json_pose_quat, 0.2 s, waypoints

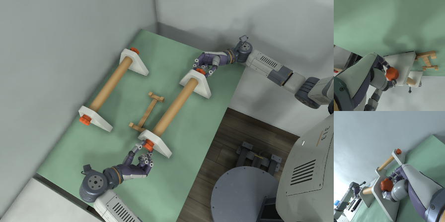R 501 -283 888, 6 100 0, 100 -6 7, 24, tips 15 20 124, 15 73 126, 6 44 74, -10 40 66, -22 39 60. L 534 99 889, -6 -100 -1, 49 -4 87, 23, tips 15 -20 124, 15 -73 126, 6 -44 74, -10 -40 66, -22 -40 59. Base. Camera 330 239 1653, 25 -35 -90, -88 -48 -5
{"right": {"position": [0.501, -0.283, 0.888], "rotation": [0.467, -0.497, -0.504, -0.530], "gripper": 0.024, "thumb": [0.015, 0.020, 0.124], "index": [0.015, 0.073, 0.126], "middle": [0.006, 0.044, 0.074], "ring": [-0.010, 0.040, 0.066], "little": [-0.022, 0.039, 0.060]}, "left": {"position": [0.534, 0.099, 0.889], "rotation": [0.676, 0.692, 0.157, -0.199], "gripper": 0.023, "thumb": [0.015, -0.020, 0.124], "index": [0.015, -0.073, 0.126], "middle": [0.006, -0.044, 0.074], "ring": [-0.010, -0.040, 0.066], "little": [-0.022, -0.040, 0.059]}, "base": [0.000, 0.000, 0.000]}

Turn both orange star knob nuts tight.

{"right": {"gripper": 0.021, "thumb": [0.015, 0.021, 0.124], "index": [0.015, 0.067, 0.125], "ring": [-0.010, 0.040, 0.065], "little": [-0.021, 0.039, 0.060]}, "left": {"position": [0.534, 0.099, 0.888], "rotation": [0.676, 0.691, 0.157, -0.199], "gripper": 0.019, "thumb": [0.015, -0.023, 0.124], "index": [0.015, -0.071, 0.125], "little": [-0.021, -0.040, 0.059]}}
